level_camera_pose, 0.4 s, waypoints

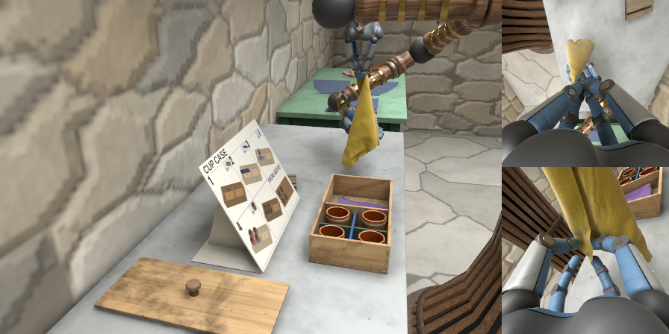R 432 485 1467, 29 23 -93, -30 94 14, 36, tips 0 -28 178, 26 0 179, 0 28 179, -27 0 179. L 367 251 1445, 0 100 0, -91 0 -42, 0, tips 0 7 180, 11 2 184, 2 -11 184, -10 -5 183. Base. Camera 624, -1 38 93, 100 3 0
R608621617529523407470594514036t500500500i500500500m500500500r500500500 L592563611500600500409500458000t500500500i500500500m500500500r500500500 B500500500

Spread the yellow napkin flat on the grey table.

R608621617529523407470594514022t500507501i493500500m500492500r508500500 Lt500472480i451498466m498549466r545505467 B501500500
